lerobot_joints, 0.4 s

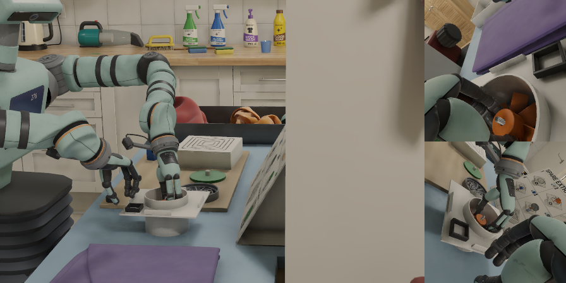R joints 60 102 -51 114 145 -48 -34, 480 -293 927, 8 14 -99, 49 85 17, 22, tips 12 22 104, 18 56 105, 3 57 105. L joints 108 25 -90 82 89 -46 49, 537 -145 863, -1 -4 -100, -59 81 -3, 21, tips 13 -20 104, 18 -56 106, 3 -52 104. Torso joints 162. Base. Camera 953 -1605 1400, -20 95 -25, 98 20 -2
{"right_j1.pos": 60.2, "right_j2.pos": 101.6, "right_j3.pos": -51.3, "right_j4.pos": 114.0, "right_j5.pos": 144.5, "right_j6.pos": -48.2, "right_j7.pos": -34.3, "right_grip.pos": 27, "right_thumb_x.pos": 12.4, "right_thumb_y.pos": 21.9, "right_thumb_z.pos": 104.2, "right_index_x.pos": 17.7, "right_index_y.pos": 56.2, "right_index_z.pos": 105.4, "right_middle_x.pos": 3.5, "right_middle_y.pos": 56.8, "right_middle_z.pos": 105.0, "left_j1.pos": 108.1, "left_j2.pos": 24.6, "left_j3.pos": -90.4, "left_j4.pos": 82.2, "left_j5.pos": 89.0, "left_j6.pos": -46.4, "left_j7.pos": 49.5, "left_grip.pos": 27, "left_thumb_x.pos": 13.2, "left_thumb_y.pos": -20.3, "left_thumb_z.pos": 104.5, "left_index_x.pos": 17.8, "left_index_y.pos": -56.2, "left_index_z.pos": 105.7, "left_middle_x.pos": 3.4, "left_middle_y.pos": -52.5, "left_middle_z.pos": 104.4, "t1.pos": 161.8, "forward.pos": 0.0, "left.pos": 0.0, "turn_left.pos": 0.0}

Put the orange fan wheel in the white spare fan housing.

{"right_j1.pos": 60.2, "right_j2.pos": 101.7, "right_j3.pos": -51.3, "right_j4.pos": 114.0, "right_j5.pos": 144.6, "right_j6.pos": -48.2, "right_j7.pos": -34.3, "right_grip.pos": 27, "right_thumb_x.pos": 12.2, "right_thumb_y.pos": 21.7, "right_thumb_z.pos": 104.2, "right_index_x.pos": 17.7, "right_index_y.pos": 56.4, "right_index_z.pos": 105.5, "right_middle_x.pos": 3.5, "right_middle_y.pos": 56.8, "right_middle_z.pos": 105.0, "left_j1.pos": 108.7, "left_j2.pos": 25.0, "left_j3.pos": -90.1, "left_j4.pos": 82.4, "left_j5.pos": 90.0, "left_j6.pos": -47.0, "left_j7.pos": 49.3, "left_grip.pos": 9, "left_thumb_x.pos": 13.1, "left_thumb_y.pos": -21.4, "left_thumb_z.pos": 104.5, "left_index_x.pos": 18.2, "left_index_y.pos": -55.6, "left_index_z.pos": 105.7, "left_middle_x.pos": 3.4, "left_middle_y.pos": -52.6, "left_middle_z.pos": 104.0, "t1.pos": 161.7, "forward.pos": 0.0, "left.pos": 0.1, "turn_left.pos": 0.0}
